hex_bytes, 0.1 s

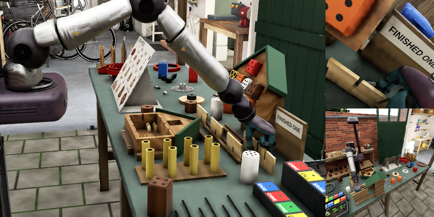R 312 530 1206, 0 100 0, 98 0 20, 18, tips 15 30 124, 24 64 125, 7 64 125, -10 40 66, -21 39 59. Base. Camera 561, 1 31 95, 100 -2 0

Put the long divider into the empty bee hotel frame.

800800800800800800CE6800800800800800800800800800800800800800800800800800800
